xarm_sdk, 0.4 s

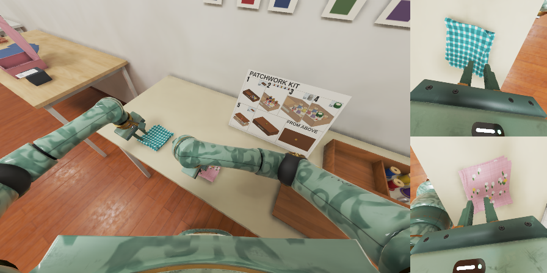R 379 22 74, 24 -12 -96, 85 -46 27, 24. L 534 305 75, 21 -13 -97, -82 52 -25, 24. Base. Head 1 53. Camera 137 1 594, 60 1 -80, 1 -100 0
right.set_servo_cartesian([379.1, 21.8, 74.5, 164.5, -0.1, 61.5])
right.set_gripper_position(188)
left.set_servo_cartesian([533.8, 304.5, 74.7, -165.6, 0.0, -122.3])
left.set_gripper_position(186)
base.move(0.0, 0.0, 0.0)
head.move(0.7, 52.8)

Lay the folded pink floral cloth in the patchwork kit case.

right.set_servo_cartesian([379.5, 21.0, 64.0, 164.5, -0.1, 61.5])
right.set_gripper_position(436)
left.set_servo_cartesian([533.7, 302.7, 64.1, -165.5, 0.0, -122.3])
left.set_gripper_position(433)
base.move(-0.1, -0.2, 0.0)
